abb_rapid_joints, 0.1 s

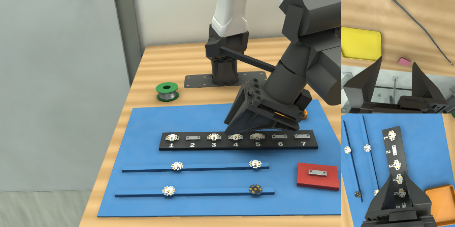R joints 24 14 117 62 115 -62, 323 -300 863, -2 -47 -88, -100 3 1, 29. L joints 1 23 75 80 89 -4, 398 297 948, 3 -1 -100, 8 100 -1, 75. Camera 885 -318 1240, -84 -13 -52, -9 99 -11
T_ROB_R: MoveAbsJ [24.0,14.4,116.7,62.4,114.9,-61.7], vmax, fine, tool0;
T_ROB_R: g_MoveTo 29.5;
T_ROB_L: MoveAbsJ [0.6,22.9,75.0,80.2,89.2,-3.9], vmax, fine, tool0;
T_ROB_L: g_MoveTo 75.0;

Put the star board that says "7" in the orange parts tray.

T_ROB_R: MoveAbsJ [25.5,15.5,115.8,62.6,114.4,-59.6], vmax, fine, tool0;
